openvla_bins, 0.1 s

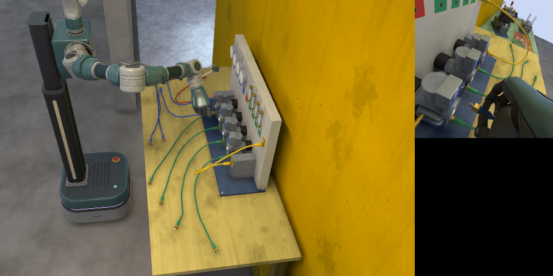R 5 -106 1822, 23 68 70, 16 68 -72, 0, tips 18 37 106, 19 58 108, 7 45 63, -11 43 56, -22 42 51. Base. Camera 1295, 5 -73 -68

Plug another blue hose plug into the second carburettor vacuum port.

130 128 127 126 120 131 0 128 128 128 128 128 128 128 128 128 128 128 128 128 128 128 128 128 128
